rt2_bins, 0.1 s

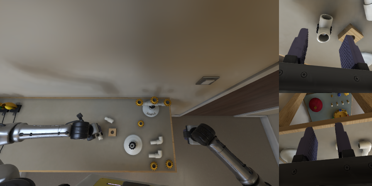R 260 -278 112, 0 0 -100, -99 -12 0, 33. L 206 283 106, 1 1 -100, 54 -84 0, 56. Base. Head 7 69. Camera 215 7 821, 36 5 -93, 13 -99 0

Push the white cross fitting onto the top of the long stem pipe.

0 128 128 128 128 128 128 165 126 126 125 128 128 126 129 128 128 128 128 128
